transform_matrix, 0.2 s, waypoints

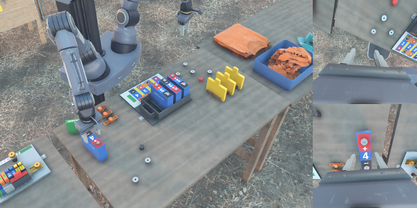R 325 -510 123, 0 -1 -100, -27 -96 1, 57. L 372 330 217, 0 1 -100, 0 -100 -1, 58. Base. Camera 994 -1105 1213, -34 60 -72, 87 49 0
right matrix: 0.964 -0.266 -0.004 0.325 -0.266 -0.964 -0.005 -0.510 -0.002 0.006 -1.000 0.123; gripper: 0.057
left matrix: 1.000 -0.002 -0.001 0.372 -0.002 -1.000 0.005 0.330 -0.001 -0.005 -1.000 0.217; gripper: 0.058
base: 0.000 0.000 0.000

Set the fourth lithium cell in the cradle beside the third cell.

right matrix: 0.964 -0.266 -0.002 0.324 -0.266 -0.964 -0.006 -0.511 -0.001 0.006 -1.000 0.102
left matrix: 1.000 -0.002 -0.001 0.371 -0.002 -1.000 0.005 0.330 -0.001 -0.005 -1.000 0.217
